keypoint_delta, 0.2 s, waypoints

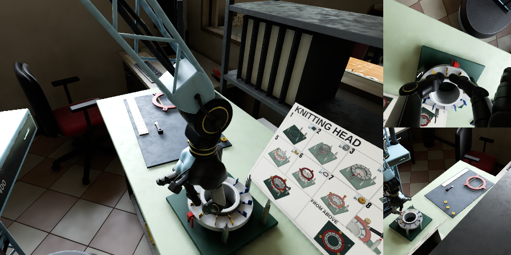R 26 508 393, 1 100 0, -73 0 68, 8, tips 0 -18 175, 30 124 158, 0 14 177, -30 124 158. Base. Camera 632, 0 57 82, 100 0 0

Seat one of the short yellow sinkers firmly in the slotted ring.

R500504500496500503503500497t500501500i500500500m500498500r500500500 B500500500
